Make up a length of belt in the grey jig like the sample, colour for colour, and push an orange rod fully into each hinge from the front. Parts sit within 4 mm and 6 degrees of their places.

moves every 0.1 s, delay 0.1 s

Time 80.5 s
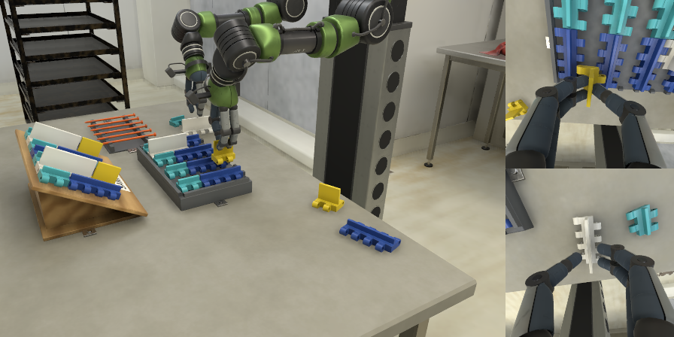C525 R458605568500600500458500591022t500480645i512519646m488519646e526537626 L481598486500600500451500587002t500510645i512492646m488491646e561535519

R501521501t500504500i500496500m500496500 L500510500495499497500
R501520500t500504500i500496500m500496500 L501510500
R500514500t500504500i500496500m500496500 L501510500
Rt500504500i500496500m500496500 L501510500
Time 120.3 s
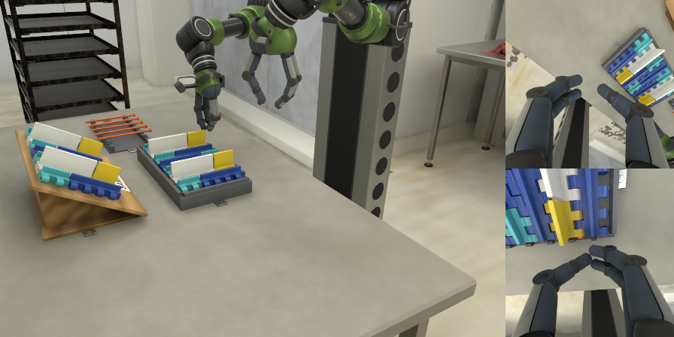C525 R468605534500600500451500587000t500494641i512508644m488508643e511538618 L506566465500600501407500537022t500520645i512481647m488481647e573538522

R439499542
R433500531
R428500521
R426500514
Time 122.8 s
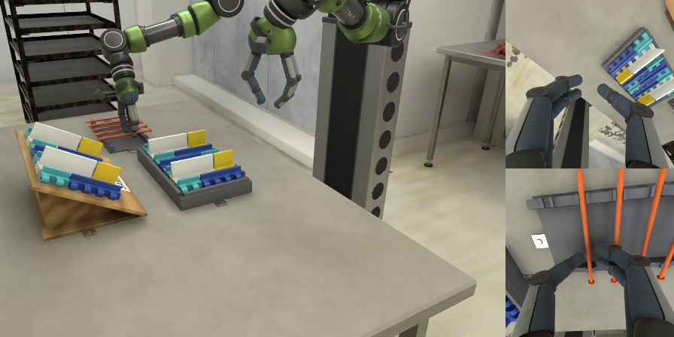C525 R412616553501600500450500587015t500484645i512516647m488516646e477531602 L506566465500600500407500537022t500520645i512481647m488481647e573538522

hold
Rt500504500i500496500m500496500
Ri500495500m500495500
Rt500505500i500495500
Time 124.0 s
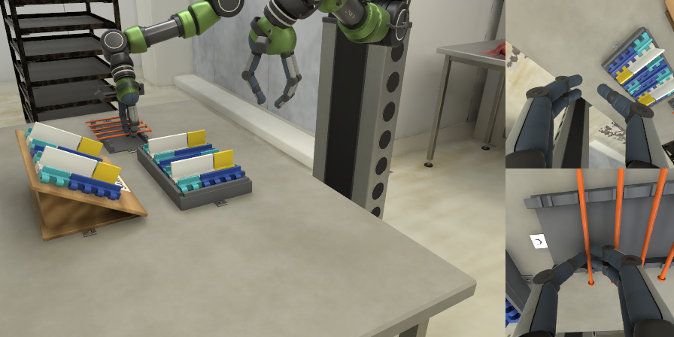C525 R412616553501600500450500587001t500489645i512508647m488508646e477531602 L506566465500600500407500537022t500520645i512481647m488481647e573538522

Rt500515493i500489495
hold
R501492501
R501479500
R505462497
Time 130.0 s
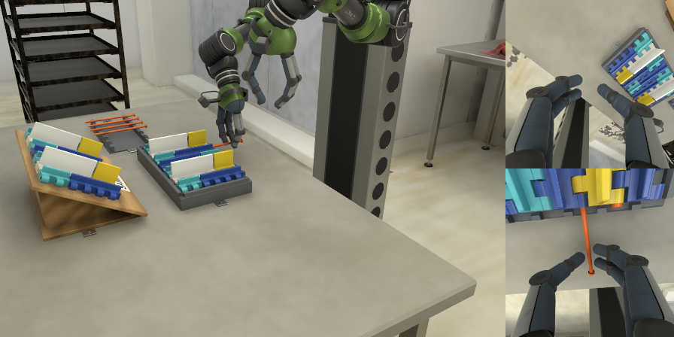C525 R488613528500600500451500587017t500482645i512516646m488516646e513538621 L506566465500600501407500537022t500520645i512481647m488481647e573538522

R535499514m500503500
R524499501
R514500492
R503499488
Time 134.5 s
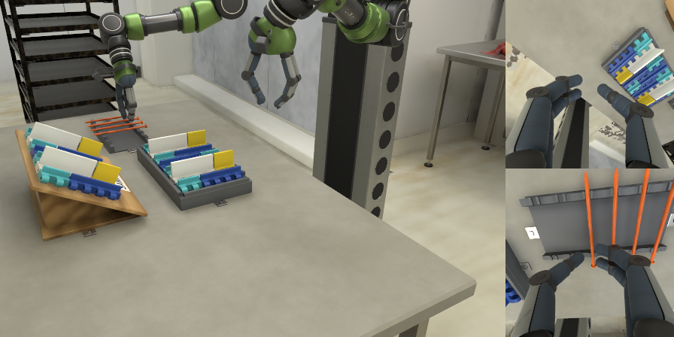C525 R408607561500600500451500587015t500483646i512515646m488516646e478532606 L506566465500600500407500537022t500520645i512481647m488481647e573538522

hold
hold
R501500500
R501500500
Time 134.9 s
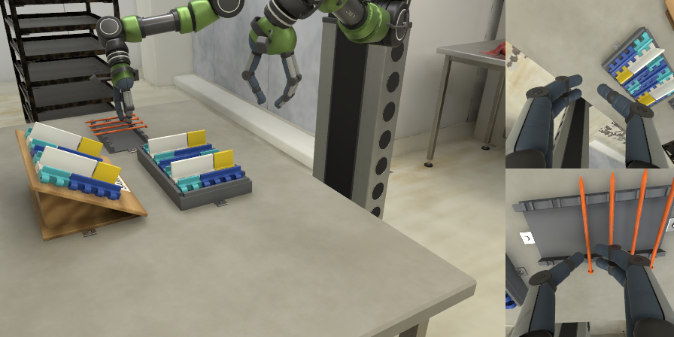C525 R407609562500600500451500587015t500483646i512515646m488516646e478532606 L506566465500600500407500537022t500520645i512481647m488481647e573538522

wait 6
R502500500
hold
hold
R501499500
hold
hold
R501506501
R501513501501500500500
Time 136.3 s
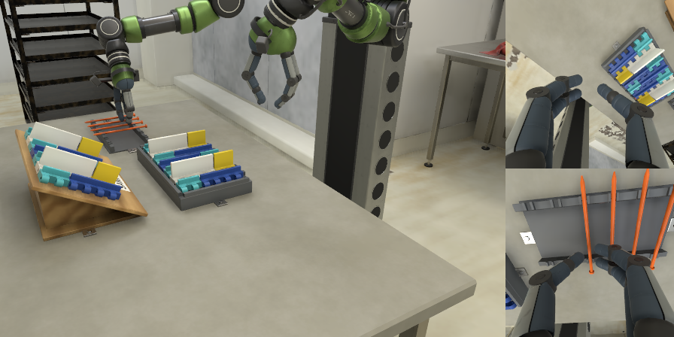C525 R408609561500600500451500587015t500483646i512515646m488516646e478532606 L506566465500600500407500537022t500520645i512481647m488481647e573538522

R501518501
R501518500
R500513500
R501508501
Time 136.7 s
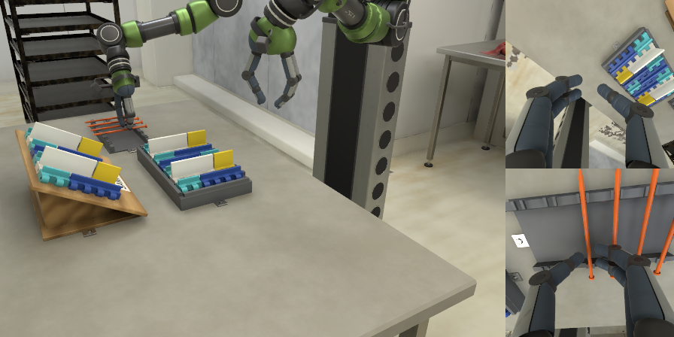C525 R408614562500600501451499587015t500483646i512515646m488516646e476531605 L506566465500600500407500537022t500520645i512481647m488481647e573538522

R501503501
hold
hold
Rt500505499i500496500m500497500
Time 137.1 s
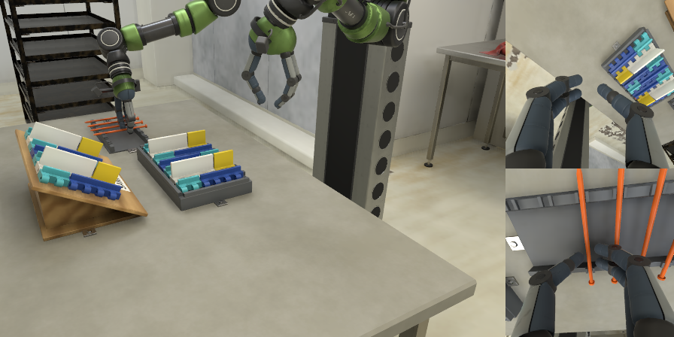C525 R408616562500600501451499587015t500483646i512515646m488516646e475530605 L506566465500600500407500537022t500520645i512481647m488481647e573538522

Rm500496500
Rt500505500i500495500
Rt500504500i500495500m500496500
Rt500504500i500495500m500496500
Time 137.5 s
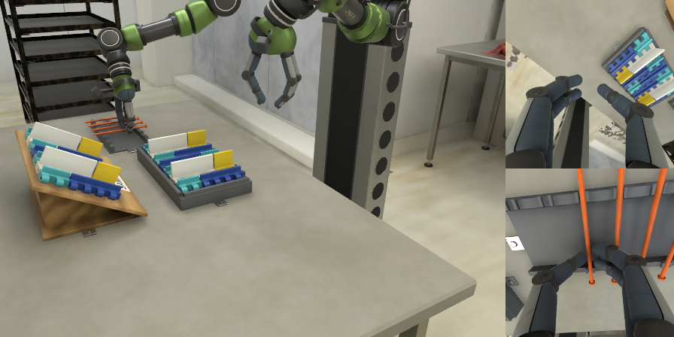C525 R408616562500600501451499587007t500488645i512511647m488512646e475530605 L506566465500600500407500537022t500520645i512481647m488481647e573538522

Rt500499500i500495500m500496500
Rt500499500i500500499m500496500
Rt500501499i500499499m500501500
Rt500508497i500496498m500498499
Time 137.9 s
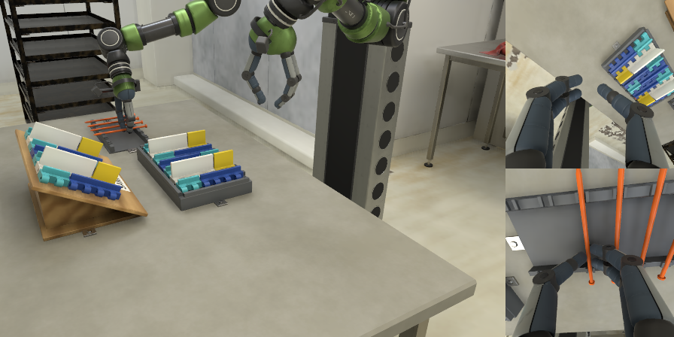C525 R408616562500600501451499587004t500487646i512509647m488509647e475530605 L506566465500600500407500537022t500520645i512481647m488481647e573538522

Rt500514494i500491497m500494497
Rt500516493i500488495m500489495
hold
Rt500513494i500488495
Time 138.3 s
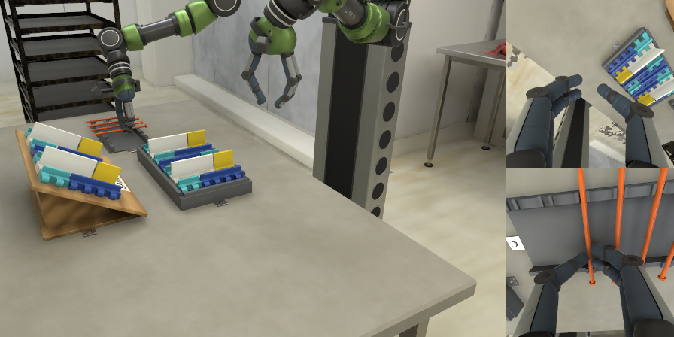C525 R408616561500600501451499587001t500491645i512508646m488509646e475530605 L506566465500600500407500537022t500520645i512481647m488481647e573538522

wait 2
R501486500
R503472500
R511453496
R523443492
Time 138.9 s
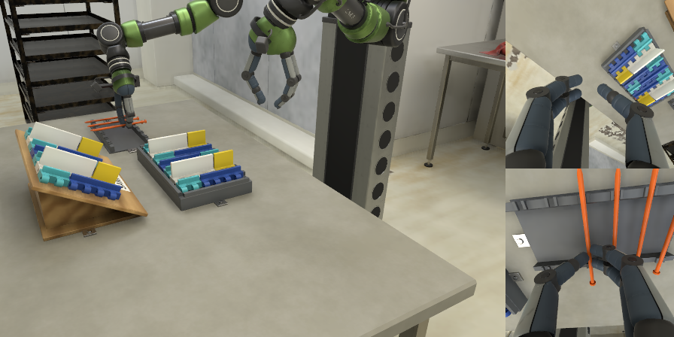C525 R408609561500600501451499587000t500491645i512508646m488509646e479532606 L506566465500600500407500537022t500520645i512481647m488481647e573538522

R541446484
R557456478
R569473473
R574485470
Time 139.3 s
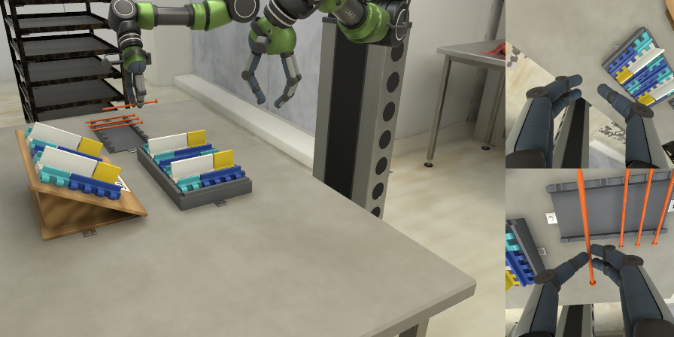C525 R421595556499600501451499587000t500491645i512508646m488509646e489535608 L506566465500600500407500537022t500520645i512481647m488481647e573538522

R577495469
R578498469
R578500470
R577500470
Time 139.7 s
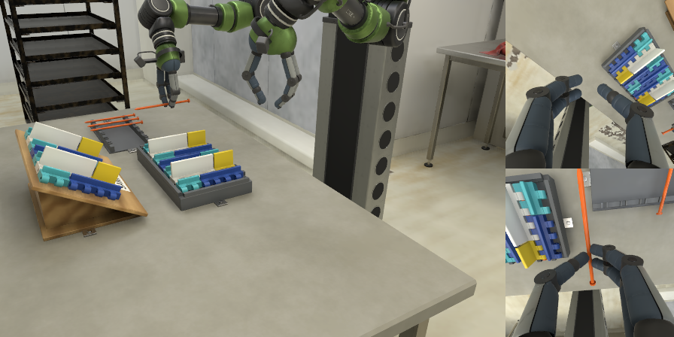C525 R446593545499600501451499587000t500491645i512508646m488509646e504538612 L506566465500600500407500537022t500520645i512481647m488481647e573538522

R577500470
R577500469
R577502469
R576506470
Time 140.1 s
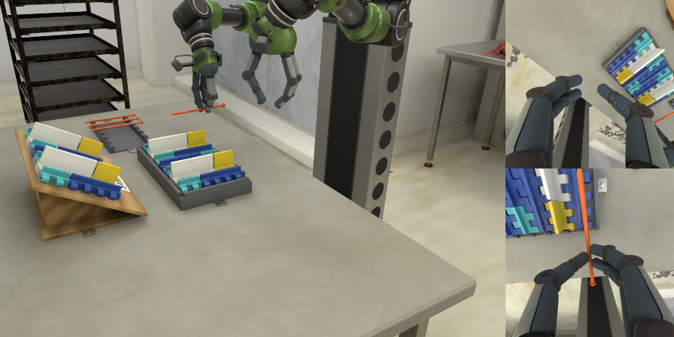C525 R471593535499600501451498587000t500491645i512508646m488509646e512538619 L506566465500600500407500537022t500520645i512481647m488481647e573538522

R572518472
R565530474498500499500
R549542481
R532546488
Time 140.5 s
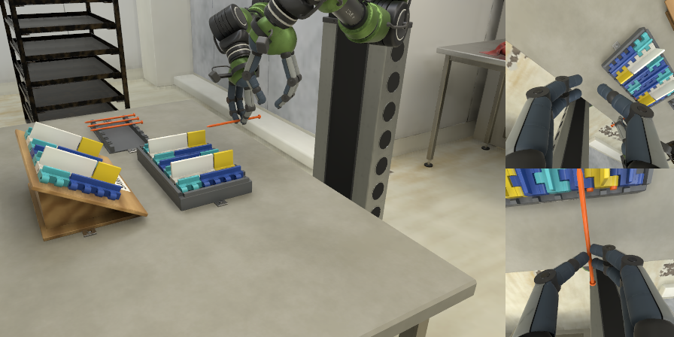C525 R493599526500600501451499587000t500491645i512508646m488509646e513538622 L506566465500600500407500537022t500520645i512481647m488481647e573538522

R516539495
R507527498
R502515500
R501508501
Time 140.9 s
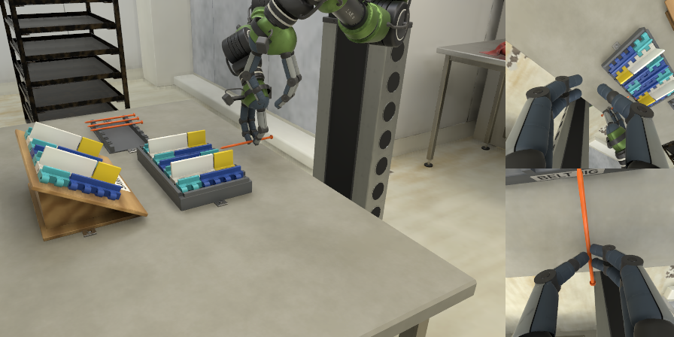C525 R499611523500600500451500587000t500491645i512508646m488509646e512538621 L506566465500600501407500537022t500520645i512481647m488481647e573538522

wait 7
R500500501
hold
hold
R497501499500501501500t500515493i500485494m500487494
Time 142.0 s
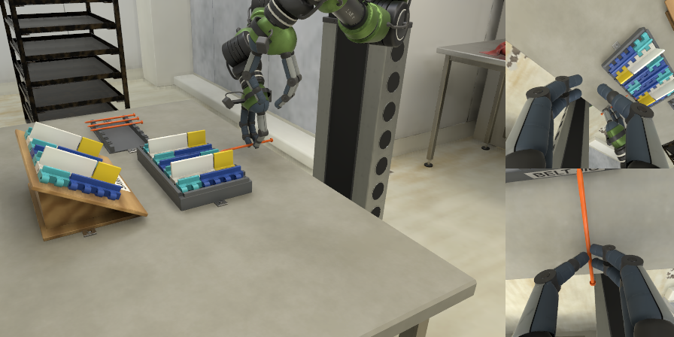C525 R499612523500600500451500587000t500491645i512508646m488509646e512538621 L506566465500600501407500537022t500520645i512481647m488481647e573538522

R495501498t500516492i500485493m500486493
R494501497
R494501497
R493500497
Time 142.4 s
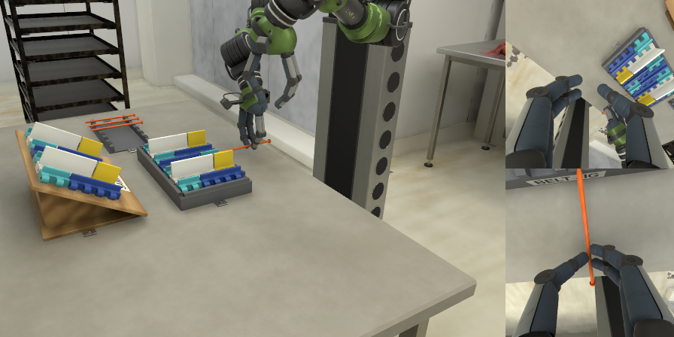C525 R498613522499600500452500587000t500491645i512508646m488508646e512538620 L506566465500600501407500537022t500520645i512481647m488481647e573538522

R492499497
R491498496
R490498495
R485498491
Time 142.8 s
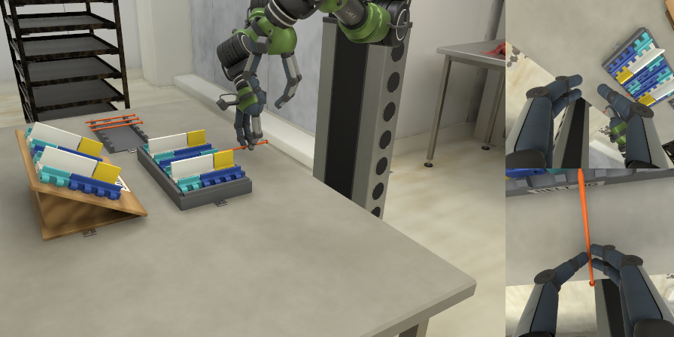C525 R496613522500600501451500587000t500491645i512508646m488508646e511538618 L506566465500600500407500537022t500520645i512481647m488481647e573538522

R480498488
R479500488
R480500490
R479498488
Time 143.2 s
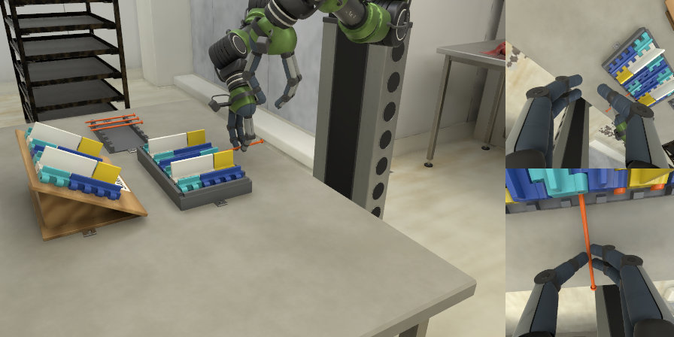C525 R490613518500600500451500587000t500491645i512508646m488508646e510538614 L506566465500600501407500537022t500520645i512481647m488481647e573538522

R482499491
R486499493500500501500
R489499495
R493499497
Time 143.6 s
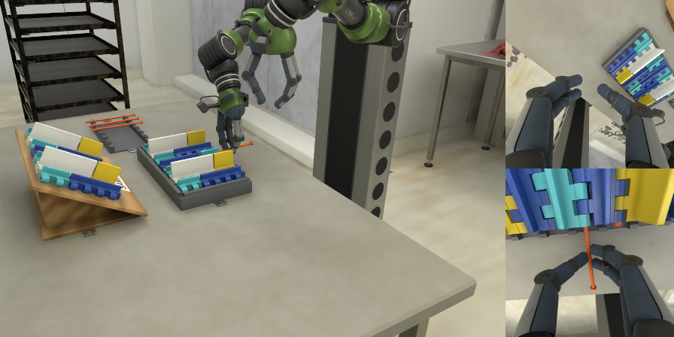C525 R484613515499600500452500587000t500491645i512508646m488508646e508538609 L506566465500600501407500537022t500520645i512481647m488481647e573538522

hold
hold
hold
hold
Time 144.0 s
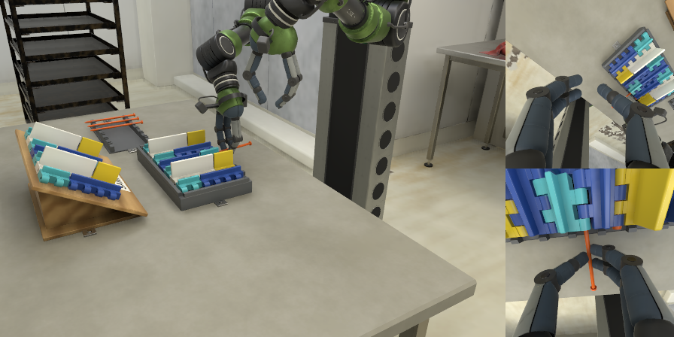C525 R483613515499600501451499587000t500491645i512508646m488508646e507538608 L507566465500600500407500537022t500520645i512481647m488481647e573538522

R499499500t500508497i500492497m500493497
R501500501t500499500i500499500m500499500
R502500501t500498500i500501500m500501500
R505499503t500498500i500503500m500503500
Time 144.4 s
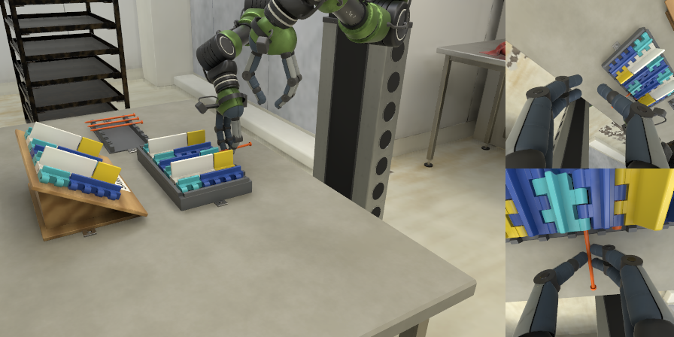C525 R483613515499600500452499587003t500489645i512508647m488509646e507538608 L506566465500600501407500537022t500520645i512481647m488481647e573538522

R514499509t500497500i500504500m500504500
R526499516t500492500i500510500m500508500
R538499524500500499500t500493500
R545498527
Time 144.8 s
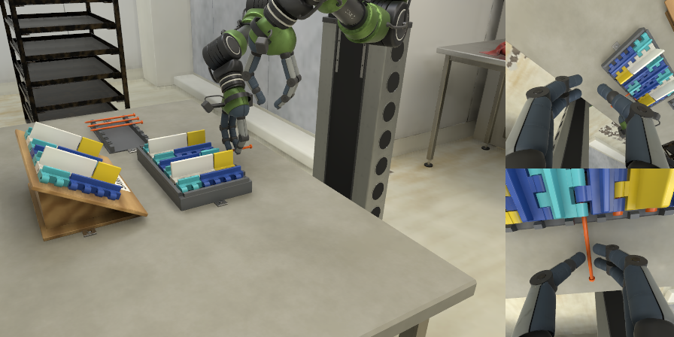C525 R488613517499600500452499587014t500483645i512515647m488515646e509538611 L506566465500600501407500537022t500520645i512481647m488481647e573538522

R543498523500499499500m500503501
R536498514i500501500
R524499501
R513499492
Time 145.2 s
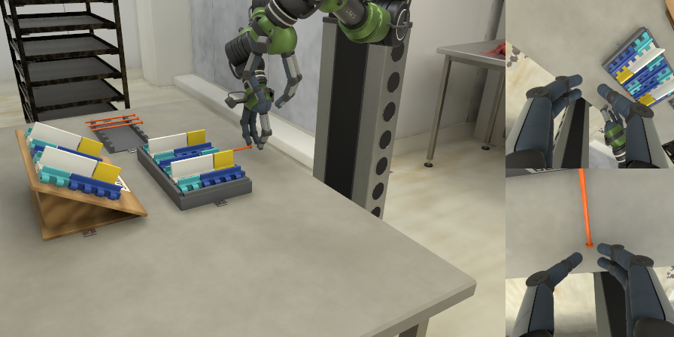C525 R502612524499600500451500587021t500481645i512519647m488519647e512538621 L506566465500600500407500537022t500520645i512481647m488481647e573538522

R502499488
R494499489
R488499490
R483499489
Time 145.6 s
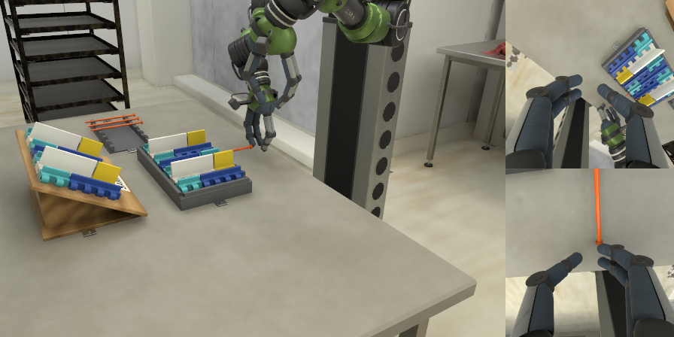C525 R503613521500600501451499587021t500481645i512519647m488519647e511538619 L506566465500600501407500537022t500520645i512481647m488481647e573538522

R476497485
R473499485
R472499484
R472499484
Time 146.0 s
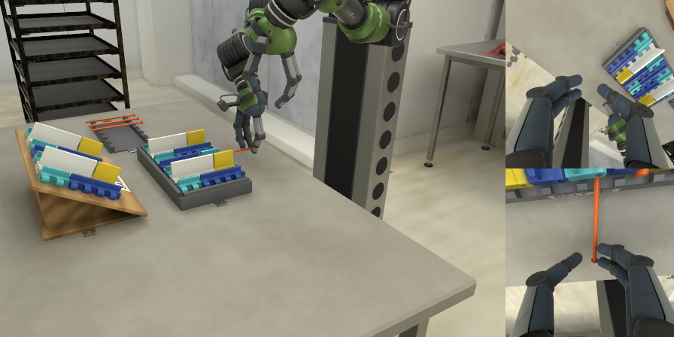C525 R495612516500600500451500587021t500481645i512519647m488519647e510538613 L506566465500600501407500537022t500520645i512481647m488481647e573538522

R473498484
R474497485
R477497487
R480498490
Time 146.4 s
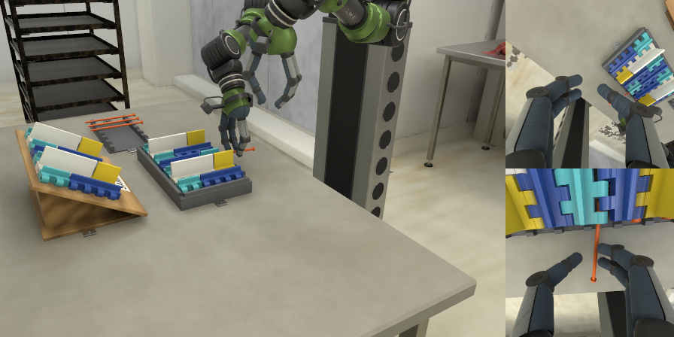C525 R486612510500600500451500587021t500481645i512519647m488519647e507538606 L506566465500600500407500537022t500520645i512481647m488481647e573538522

R484499492
R486499493
R491499495
hold
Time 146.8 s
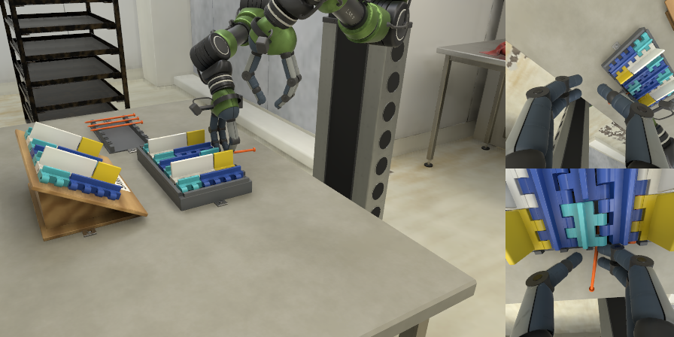C525 R481612507500600501451500587021t500481645i512519647m488519647e504537601 L506566465500600501407500537022t500520645i512481647m488481647e573538522

hold
hold
hold
R502499502
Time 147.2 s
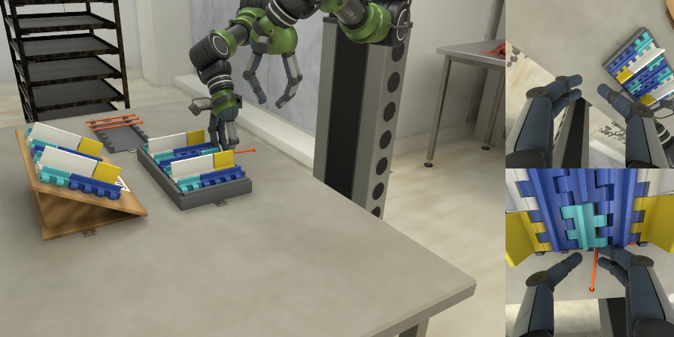C525 R481612507500600501451500587021t500481645i512519647m488519647e504537600 L507566465500600500407500537022t500520645i512481647m488481647e573538522

R506496504
R507488505
R508477504
R512462499
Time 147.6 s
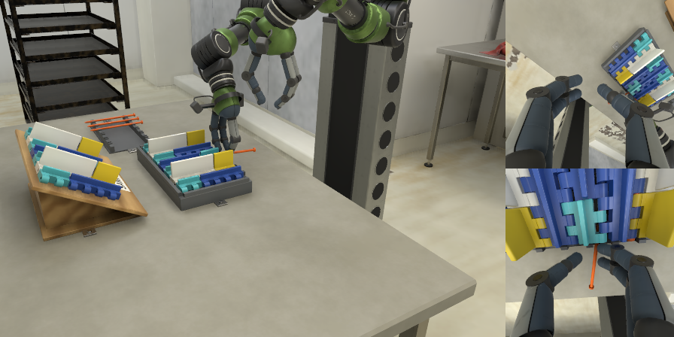C525 R482610508500600500451500587021t500481645i512519647m488519647e505537602 L506566465500600501407500537022t500520645i512481647m488481647e573538522

R521453495
R536458489
R551470484
R558484481
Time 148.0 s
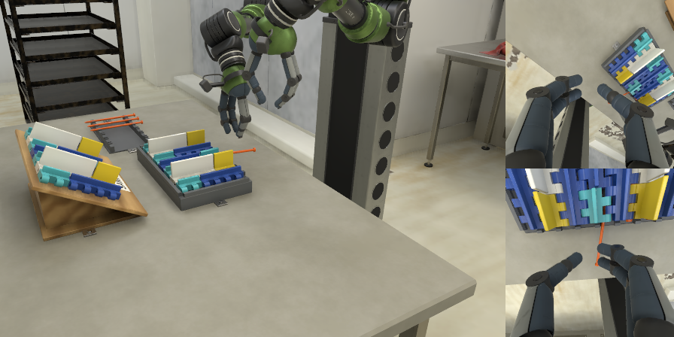C525 R490596506500600500451500587021t500481645i512519647m488519647e506537604 L506566465500600500407500537022t500520645i512481647m488481647e573538522

R557492481
R547497485
R535499490
R521499495
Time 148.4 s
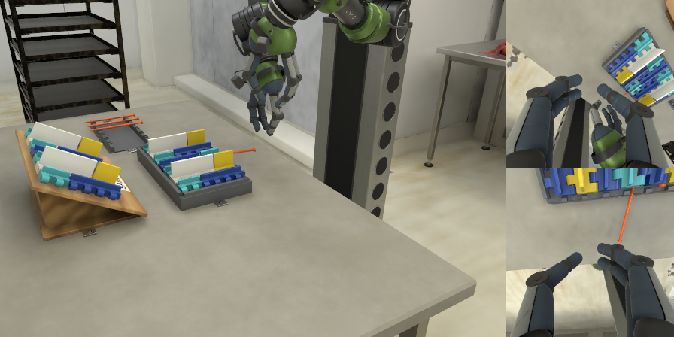C525 R507594499499600501451499587021t500481645i512519647m488519647e509537601 L506566465500600501407500537022t500520645i512481647m488481647e573538522

hold
hold
hold
hold
R492500506500502500500t500501500i500498499m500498499
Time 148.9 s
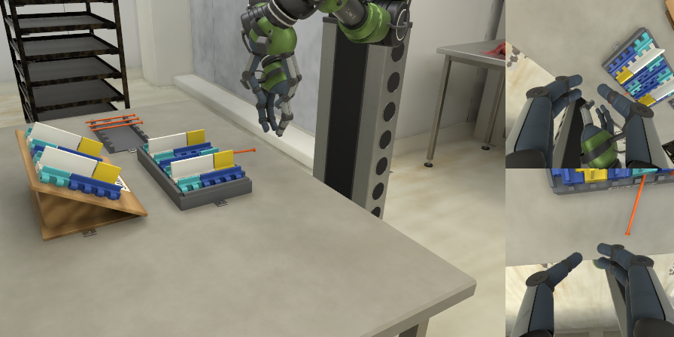C525 R511593498500600500451500587021t500481645i512519647m488519647e510537600 L506566465500600501407500537022t500520645i512481647m488481647e573538522

R483500512500505500500t500507498i500494498m500493498
R469500521500508500500t500502499i500498499m500498499
R460500528499510500500t500507497i500494498m500494498
R453506532499511500500t500500501i500500501m500500501
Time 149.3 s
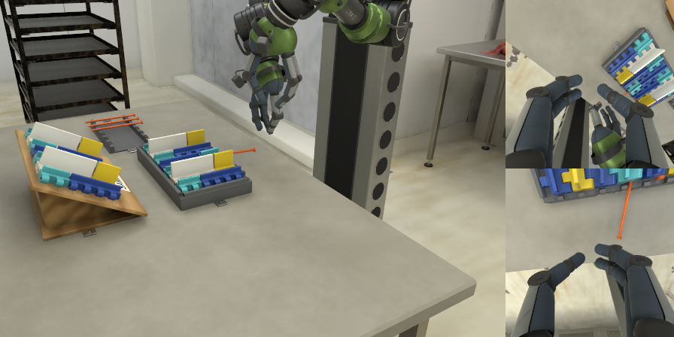C525 R504594502500600500456500590014t500484644i512516645m488515646e509537603 L506566465500600501407500537022t500520645i512481647m488481647e573538522

R453514532500511500500t500505499i500496499m500496499
R463524526t500509497i500493498m500493498
R476530518t500497502i500502501m500503501
R488528509500501501500m500505502
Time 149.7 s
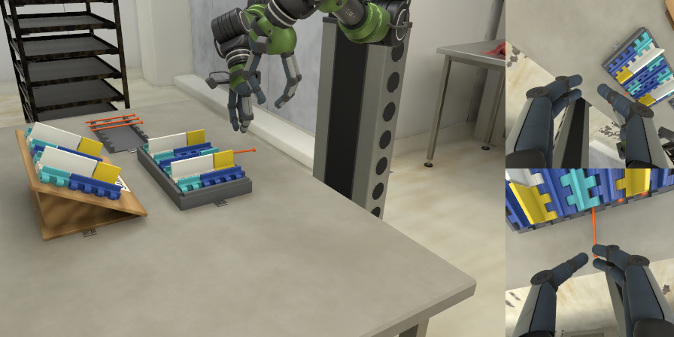C525 R490599512501600500466500594002t500491642i512511644m488510644e509538611 L506566465500600500407500537022t500520645i512481647m488481647e573538522

R495522504t500492503
R499513502
R500507501
hold
